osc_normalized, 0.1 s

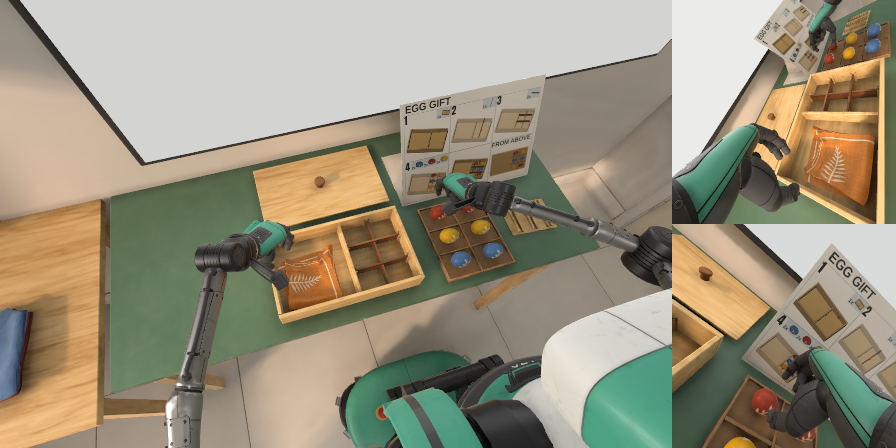R 546 -129 86, 6 1 -100, 100 1 6, 31, tips 15 15 124, 15 79 125, 6 44 74, -10 40 66, -21 39 60. L 481 338 172, 0 0 -100, -72 70 0, 42, tips 15 -18 124, 24 -75 125, 7 -75 125, -10 -40 66, -21 -39 60. Base. Camera 157 303 909, 44 -14 -89, -28 -96 1

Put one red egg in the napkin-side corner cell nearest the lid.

[-0.001, -0.001, -0.005, 0.000, 0.000, 0.000, 0.34, 0.000, 0.000, 0.000, 0.000, 0.000, 0.000, 0.000, 0.000, 0.000, 0.000, 0.000, 0.000, 0.000, 0.000, 0.000, 0.000, 0.000, 0.000, 0.000, 0.000, 0.000, 0.12, 0.000, 0.000, 0.000, 0.000, 0.000, 0.000, 0.000, 0.000, 0.000, 0.000, 0.000, 0.000, 0.000, 0.000, 0.000, 0.000, 0.000, 0.000]
